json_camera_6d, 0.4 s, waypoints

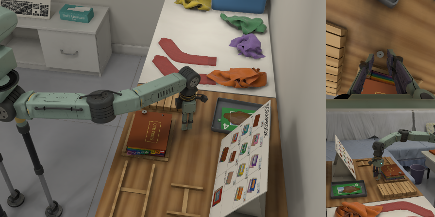R 96 61 1630, -1 74 68, 20 67 -72, 33. Base. Camera 1191, 1 -74 -68
{"arm": {"position": [0.096, 0.061, 1.630], "rotation": [0.980, -0.123, 0.153, 0.196, 0.666, -0.720], "gripper": 0.033}, "base": [0.000, 0.000, 0.000]}

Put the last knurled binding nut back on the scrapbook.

{"arm": {"position": [0.096, 0.079, 1.650], "rotation": [0.757, -0.433, 0.489, 0.653, 0.520, -0.551], "gripper": 0.010}, "base": [0.000, 0.000, 0.000]}
